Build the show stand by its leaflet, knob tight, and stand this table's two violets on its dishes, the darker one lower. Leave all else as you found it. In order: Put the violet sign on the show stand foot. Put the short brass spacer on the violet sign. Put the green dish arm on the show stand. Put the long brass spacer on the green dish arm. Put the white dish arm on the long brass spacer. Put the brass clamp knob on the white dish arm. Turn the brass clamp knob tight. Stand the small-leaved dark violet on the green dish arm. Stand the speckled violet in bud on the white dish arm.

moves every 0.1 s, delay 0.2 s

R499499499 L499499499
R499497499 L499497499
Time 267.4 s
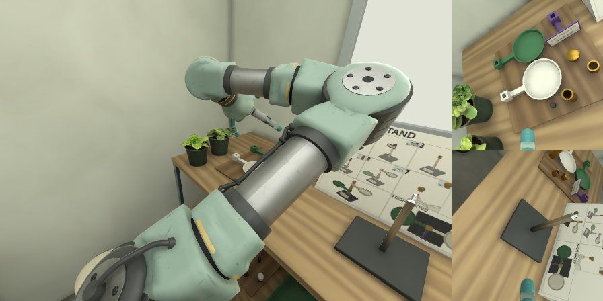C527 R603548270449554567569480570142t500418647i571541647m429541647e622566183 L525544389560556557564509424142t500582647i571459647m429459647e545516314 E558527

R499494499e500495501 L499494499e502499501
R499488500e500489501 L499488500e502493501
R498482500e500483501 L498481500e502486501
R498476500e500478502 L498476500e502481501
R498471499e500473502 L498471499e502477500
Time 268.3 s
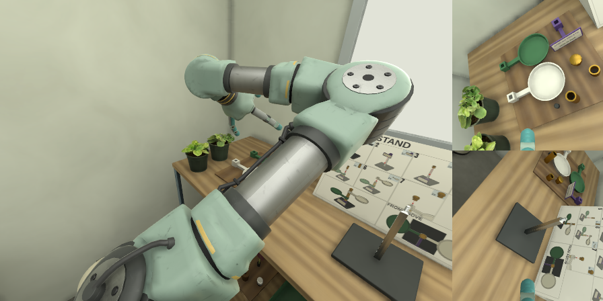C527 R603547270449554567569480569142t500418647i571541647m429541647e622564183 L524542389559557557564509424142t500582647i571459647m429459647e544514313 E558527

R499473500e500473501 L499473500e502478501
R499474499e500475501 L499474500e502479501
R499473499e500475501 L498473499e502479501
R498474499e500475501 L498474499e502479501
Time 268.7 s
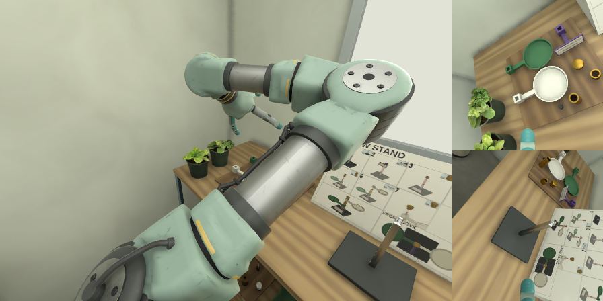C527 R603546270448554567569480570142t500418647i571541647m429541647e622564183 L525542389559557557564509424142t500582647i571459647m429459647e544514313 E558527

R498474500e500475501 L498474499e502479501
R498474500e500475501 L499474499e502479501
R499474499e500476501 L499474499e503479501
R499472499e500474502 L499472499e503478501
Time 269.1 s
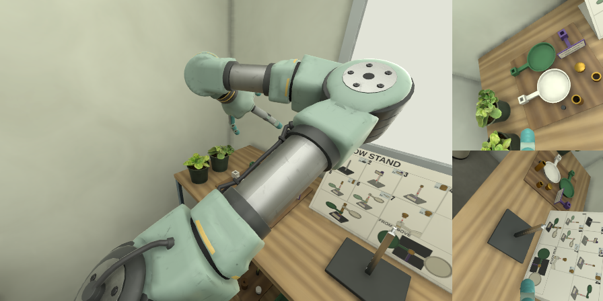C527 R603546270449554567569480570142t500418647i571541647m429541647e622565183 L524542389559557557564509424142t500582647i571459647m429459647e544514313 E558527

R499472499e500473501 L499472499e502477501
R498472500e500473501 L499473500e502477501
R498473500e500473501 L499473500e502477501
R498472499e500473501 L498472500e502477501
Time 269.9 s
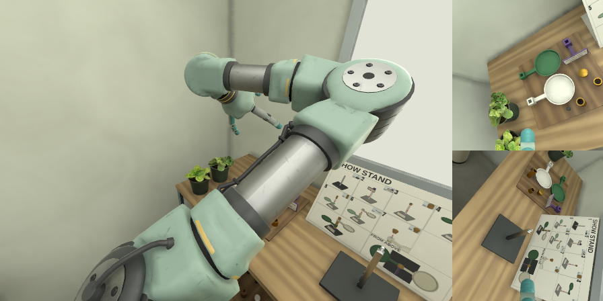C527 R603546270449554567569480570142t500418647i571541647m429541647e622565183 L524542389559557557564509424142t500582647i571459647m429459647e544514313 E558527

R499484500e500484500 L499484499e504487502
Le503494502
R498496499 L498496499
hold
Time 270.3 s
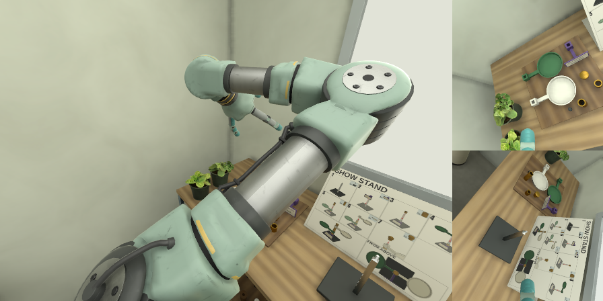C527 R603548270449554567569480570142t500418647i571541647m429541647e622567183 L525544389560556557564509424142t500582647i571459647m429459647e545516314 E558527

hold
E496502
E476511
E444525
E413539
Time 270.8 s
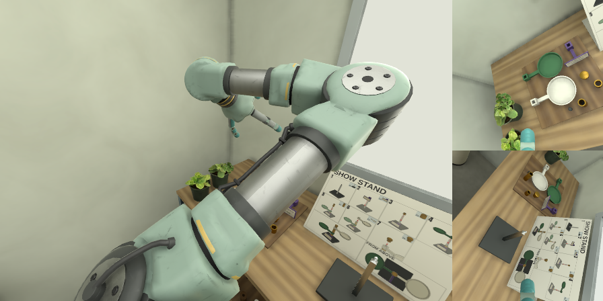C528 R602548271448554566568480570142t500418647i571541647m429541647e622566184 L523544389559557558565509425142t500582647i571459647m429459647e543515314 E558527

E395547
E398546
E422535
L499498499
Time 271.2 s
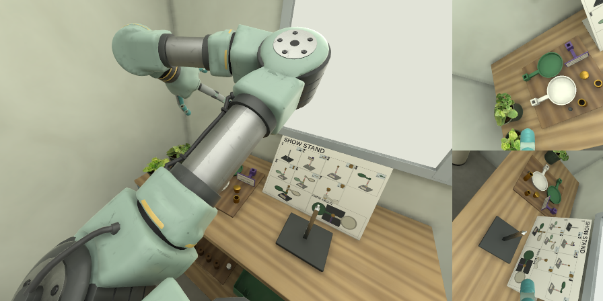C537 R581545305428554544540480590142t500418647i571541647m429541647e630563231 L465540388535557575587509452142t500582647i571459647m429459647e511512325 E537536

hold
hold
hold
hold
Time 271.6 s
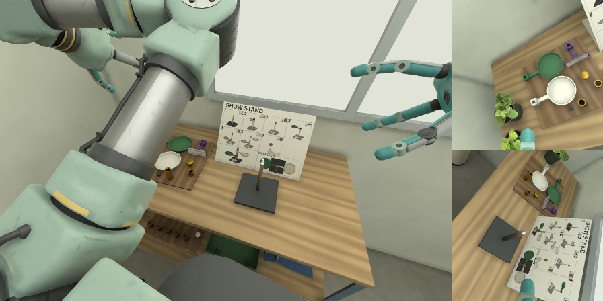C542 R563543321421554528520480596142t500418647i571541647m429541647e627561259 L433538378519557580595509471142t500582647i571459647m429459647e491510326 E525542

hold
hold
B500502497
B499508489
B497518476
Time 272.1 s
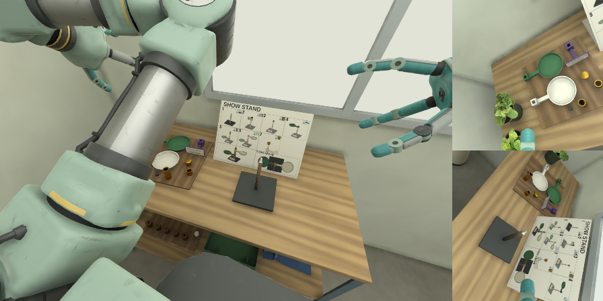C542 R563543321420554528520480596142t500418647i571541647m429541647e627561260 L432538378518557580595510471142t500582647i571459647m429459647e490510326 E525542

B495529462
B495538449
B495545440
B494550433
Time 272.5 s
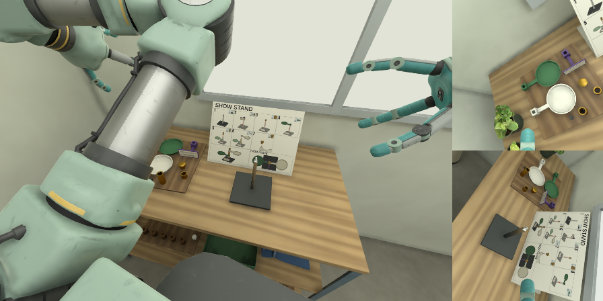C542 R562543321420554528520480596142t500418647i571541647m429541647e625561260 L431538378518556580595510472142t500582647i571459647m429459647e488510327 E525542

B493554427
B494556425
B494555426
B494552429
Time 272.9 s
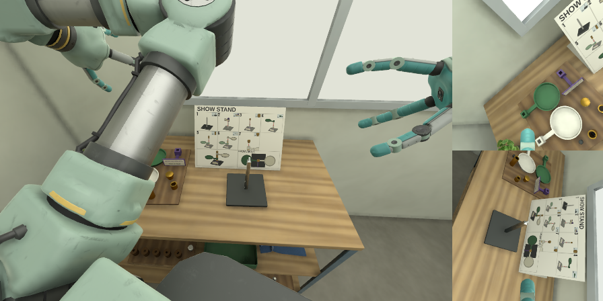C542 R563543321420554528520480596142t500418647i571541647m429541647e627561260 L433538379519556580595509471142t500582647i571459647m429459647e491510327 E525542

B494548435
B495542444
B496534455
B497524467
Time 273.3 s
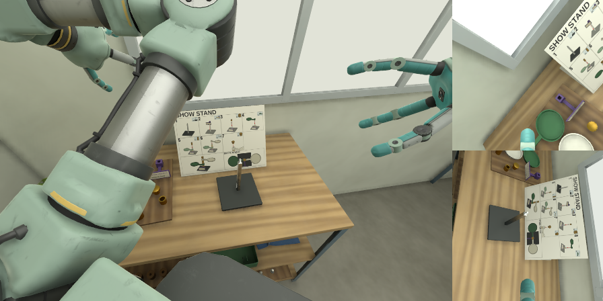C542 R564543321421554528520480596142t500418647i571541647m429541647e629561261 L433539379519557580595509471142t500582647i571459647m429459647e492510326 E525542

B498514481
hold
hold
hold
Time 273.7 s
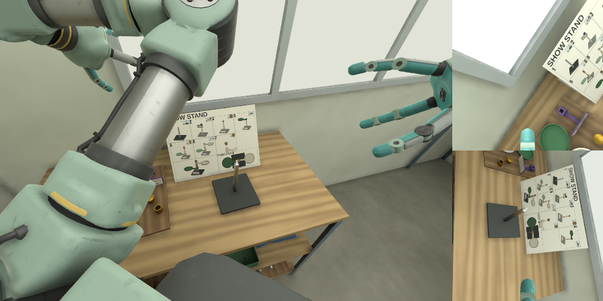C542 R564543321421554528520480596142t500418647i571541647m429541647e629561258 L433539378519557580595509471142t500582647i571459647m429459647e492510325 E525542

hold
hold
hold
hold
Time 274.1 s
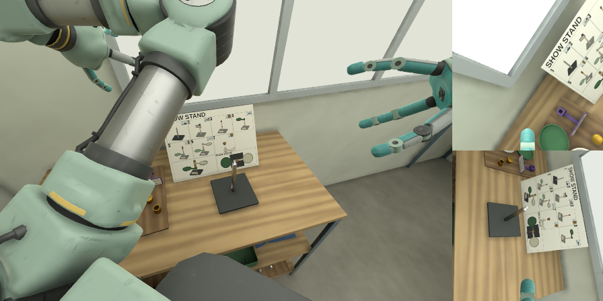C542 R563543321420554528520480596142t500418647i571541647m429541647e626561259 L432538378518557580595510472142t500582647i571459647m429459647e490510326 E525542

hold
hold
hold
L499499498
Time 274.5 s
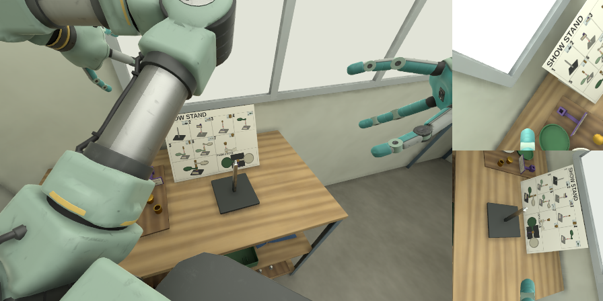C542 R563543321420554527520480596142t500418647i571541647m429541647e627561259 L432538378518557580595509471142t500582647i571459647m429459647e490510326 E525542

L497500498500500502500
L493502497499500504500
L490504496498499507500
L486506495497499509500e500515509
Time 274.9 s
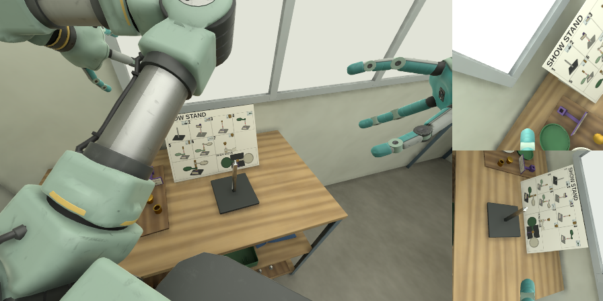C542 R563543321420554528520480596142t500418647i571541647m429541647e627561259 L431539378517558580595512471142t500582647i571459647m429459647e490510326 E525542

L483507494496499512500e499519512
L480509492494500515500e498521513
L477509491493500518500e498524514
L473510489491500521500e497528515
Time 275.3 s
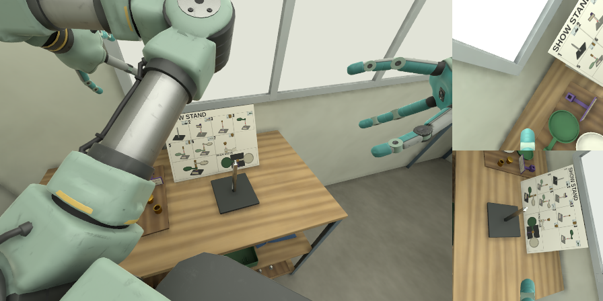C542 R563543321420554528520480596142t500418647i571541647m429541647e627561259 L426541377509562578593522471142t500582647i571459647m429459647e489514329 E525542

L471510486490500524500e497532516
L469509484488500526500e496536517
L467507482486501529500e495538517
L466504480484502531500e493541517
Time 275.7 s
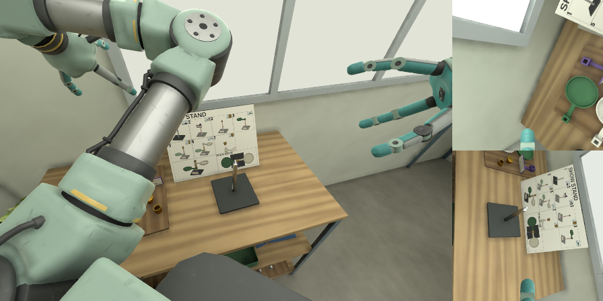C542 R563543321420554528520480596142t500418647i571541647m429541647e627561259 L415546372488572568582546467142t500582647i571459647m429459647e488523334 E525542

L466501477481503533500e492543516
L467498475479503535500e492548515
L469493474476503536500e491551514
L472489473473503538500e487557513
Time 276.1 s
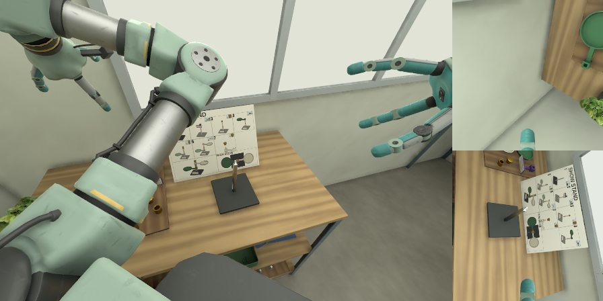C542 R563543321420554528520480596142t500418647i571541647m429541647e627561259 L403547364460575552558565451142t500582647i571459647m429459647e485536339 E525542

L477483473469503539500e484559511
L483479473466503540500e485561507
L490473475462503540500e483560504
L498469477459503541500e480563501
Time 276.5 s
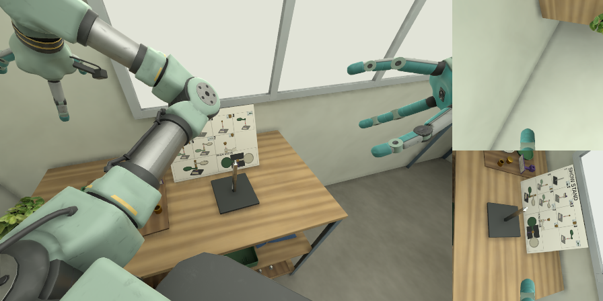C542 R563543321420554527520480596142t500418647i571541647m429541647e627561259 L394541354428563529524561425142t500582647i571459647m429459647e480555343 E525542

L506466480456501542500e475566498
L513459485454497543500e467565496
L519450490452490546500e458560493
L529443498452483549500e447555491
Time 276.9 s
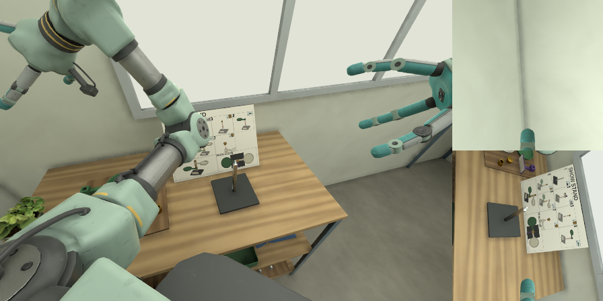C542 R563543321420554528520480596142t500418647i571541647m429541647e627561259 L396527347404528503502521402142t500582647i571459647m429459647e472575343 E525542

L543443508451478553500e440550487
L561450521451474555500e434546483
L578464533453468558500e433539480
L582477536463462554500e444526483
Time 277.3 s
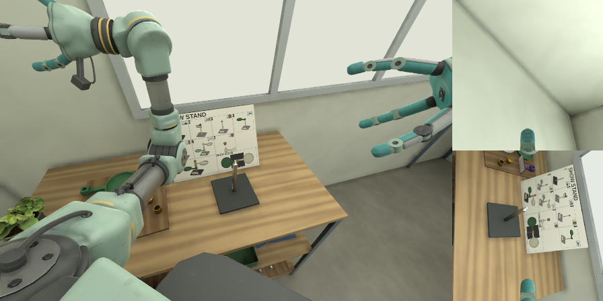C542 R563543321420554528520480596142t500418647i571541647m429541647e627561259 L412507350410461481531472409142t500582647i571459647m429459647e453593340 E525542

L572486533477461547500e462510491
L557487526490463540500e474495499
L542483517499464537500e473483504
L530479511504464536500e467474505
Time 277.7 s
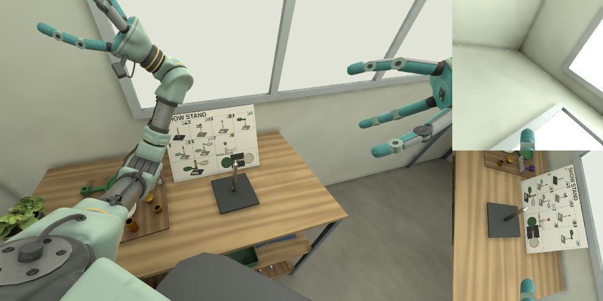C542 R563543321421554528520480596142t500418647i571541647m429541647e627561259 L436501360451418469576478439142t500582647i571459647m429459647e438598336 E525542

L521478509505463536500e460468504
L515481514504463536500e458465502
L509486522502463536500e458464499
L503493531499463536500e458464496
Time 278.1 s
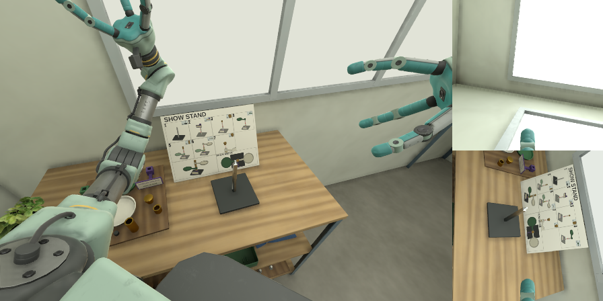C542 R563543321421554528520480596142t500418647i571541647m429541647e627561259 L448494365513411456596523483142t500582647i571459647m429459647e425589337 E525542

L500500537498462535500e459463494
L509510537503459534500
L524522530514458533500
L536533523525460533500e478466495
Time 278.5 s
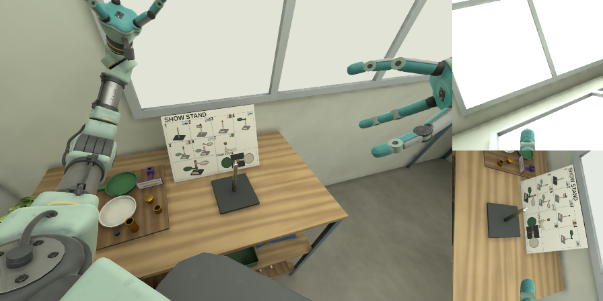C542 R563543321421554528520480596142t500418647i571541647m429541647e627561259 L451496377559425471581555520142t500582647i571459647m429459647e411578335 E525542

L537543518532465533500e482470495
L528550517534470533500e482472494
L516555517535475533500e483475492
L504558518534480533500e485476492
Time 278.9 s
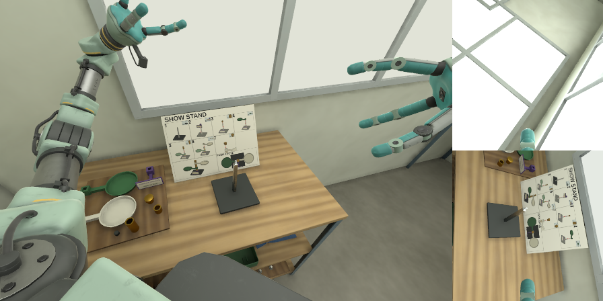C542 R563543321420554527520480596142t500418647i571541647m429541647e627561259 L464513387593467487532562572142t500582647i571459647m429459647e403567332 E525542

L493560518533484533500e486477492
L483561517531487533500e486481491
L474560515529490533500e486484490
L467559512527494533500e487486490
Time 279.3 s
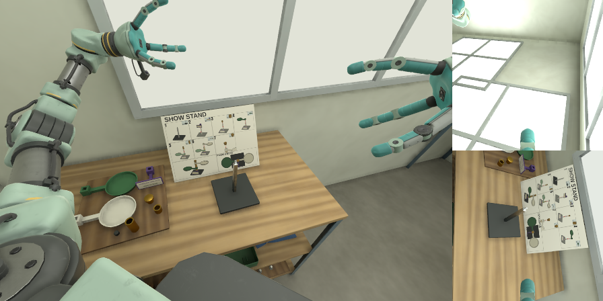C542 R563543321421554527520480596142t500418647i571541647m429541647e627561259 L463533393600502500500538593142t500582647i571459647m429459647e397560329 E525542

L461556509524496532500e487487492
L456553507521499531500e489490491
Re500499501 L453550504518501530500e489490490
L451547500516503529500
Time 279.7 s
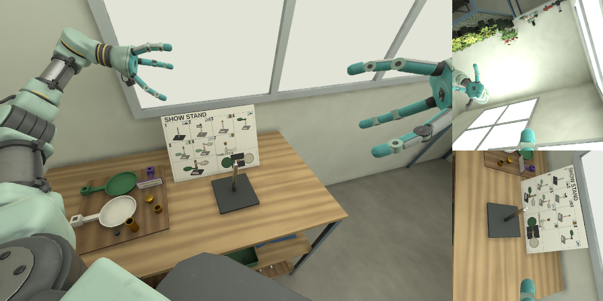C542 R563543321421554528520480596142t500418647i571541647m429541647e627561259 L447557399590541512486502599142t500582647i571459647m429459647e391556324 E525542

L449544497514504527500
L449540495511504525500
L451536493509505523500
Re499501502 L454533491507506521500e493495492
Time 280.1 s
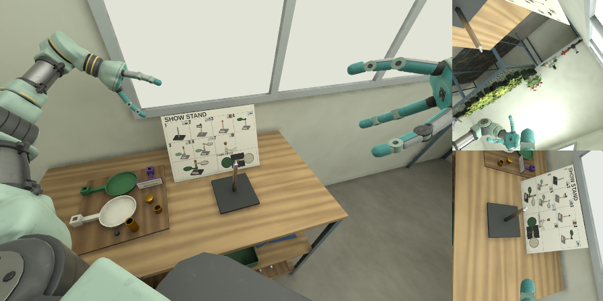C542 R563543321421554528520480596142t500418647i571541647m429541647e628561259 L432571399576562517491484598142t500582647i571459647m429459647e387554320 E525542

L457529489505506519500
L459526488504506517500
L463523488503505515500
L467519489502505513500
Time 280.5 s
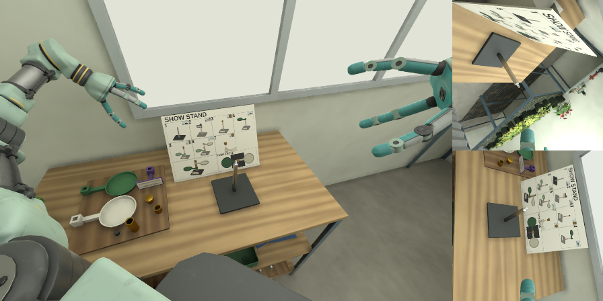C542 R564543321421554527520480596142t500418647i571541647m429541647e628561259 L415583396561577517503476597142t500582647i571459647m429459647e384552316 E525542

L472516489501505512500
L476512490500504510500
L481510491500503508500
L486507493500502506500
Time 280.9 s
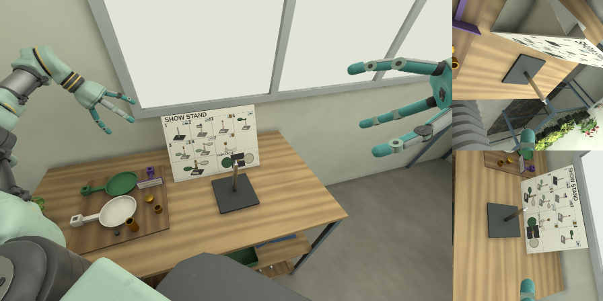C542 R564543321421554527520480596142t500418647i571541647m429541647e628561259 L403590393550585515513475596142t500582647i571459647m429459647e382553314 E525542

L491504494500502504500
hold
L498499497
L500499498
